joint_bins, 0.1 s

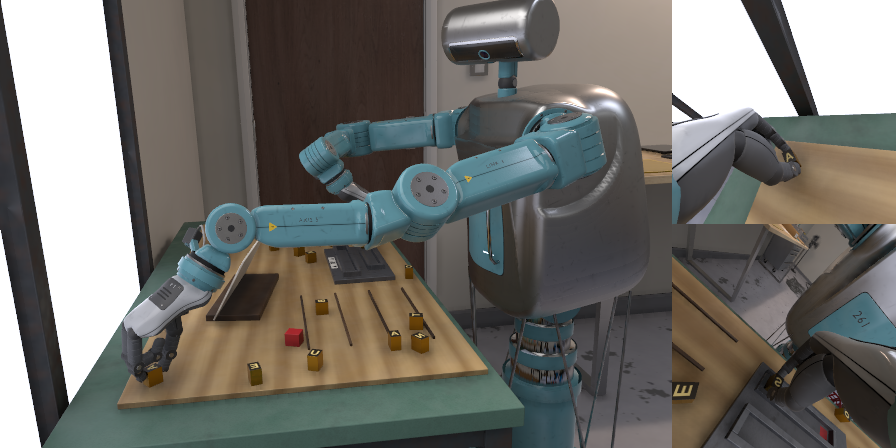R joints 96 31 -90 102 119 -100 -107, 381 -134 49, 1 0 -100, -100 0 -1, 9, tips 15 29 124, 16 60 126, 7 45 62. L joints 85 21 -35 24 27 -56 44, 769 402 33, 17 -19 -97, -75 -66 0, 8, tips 16 -30 125, 15 -63 126, 6 -43 73. Torso joints 226. Base. Camera 587 1141 401, -10 -97 -24, -99 12 -4

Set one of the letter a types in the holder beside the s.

127 128 128 126 129 127 126 0 128 128 128 128 128 128 128 128 128 129 128 128 129 128 126 128 0 128 128 128 128 128 128 128 128 127 128 128 128 128
